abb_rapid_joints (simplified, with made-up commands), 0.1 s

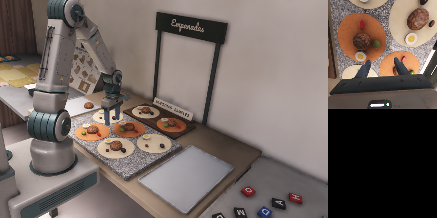R joints -33 16 -19 131 9 34 83, 405 101 901, 0 -1 -100, -97 -26 1, 68. Torso joints 491. Base. Camera -276 -778 1489, 70 58 -42, 67 -74 9
MoveAbsJ [-33.3,16.4,-18.6,131.3,8.7,33.7,83.0], v10, fine, tool0;
g_MoveTo 67.8;
Set_torso [490.6];
Set_base [0.0,0.0,0.0];

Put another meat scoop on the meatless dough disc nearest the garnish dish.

MoveAbsJ [-39.7,17.6,-16.2,129.1,7.9,34.6,88.8], v400, fine, tool0;
Set_base [-0.1,0.0,0.0];
